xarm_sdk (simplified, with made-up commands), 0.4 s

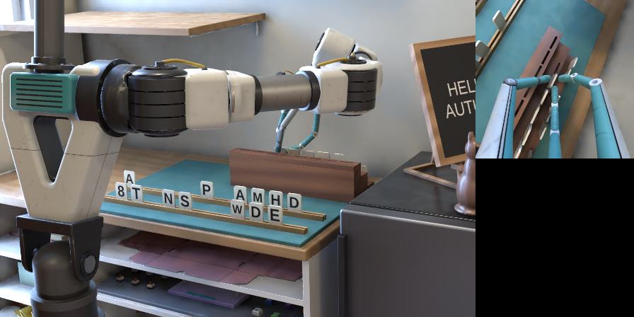R 716 -128 107, 2 49 -87, 99 -11 -4, 19, tips 0 -16 199, 13 8 199, -13 8 199. Base. Camera -1032 -938 615, 85 46 -27, 46 -89 -5
arm.set_servo_cartesian([715.9, -127.9, 106.5, -177.4, -29.3, 82.6])
arm.set_gripper_position(92)
arm.move_thumb(0.0, -16.2, 199.0)
arm.move_index(13.5, 7.9, 199.0)
arm.move_middle(-13.5, 7.8, 199.4)
base.move(0.0, 0.0, 0.0)

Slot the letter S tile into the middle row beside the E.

arm.set_servo_cartesian([671.0, -109.4, 146.9, -177.8, -24.5, 83.3])
arm.set_gripper_position(99)
arm.move_thumb(0.0, -16.7, 199.0)
arm.move_index(14.2, 8.2, 198.9)
arm.move_middle(-14.9, 8.9, 199.4)
base.move(0.0, 0.1, 0.0)
